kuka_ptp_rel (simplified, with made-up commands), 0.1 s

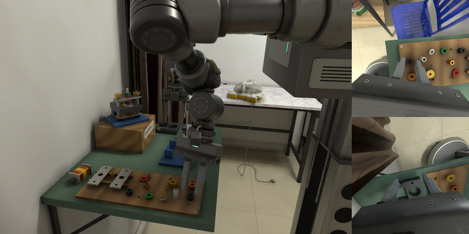R joints 94 33 -123 110 -60 -7 80, 465 -255 51, 0 0 -100, -99 10 0, 62. L joints 93 14 -133 130 -76 -24 93, 373 260 44, 14 32 -94, 91 -41 0, 27. Torso joints 804. Base. Camera 365 804 435, 9 -93 -35, -99 -10 2

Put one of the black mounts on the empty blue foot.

L: PTP_REL {A1 -0.53, A2 0.02, A3 -0.19, A4 -0.40, A5 0.09, A6 -0.48, A7 -0.20}
